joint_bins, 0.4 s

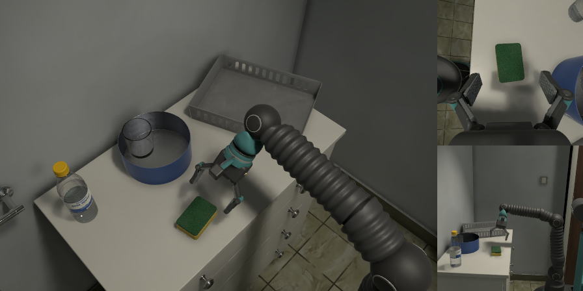R joints 5 -1 86 36 90 77, 500 95 894, 12 57 -81, 97 9 21, 96. Torso joints 132. Camera 157 412 1720, 42 -43 -80, -71 -71 0

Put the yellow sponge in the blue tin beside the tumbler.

125 127 133 128 123 128 255 128
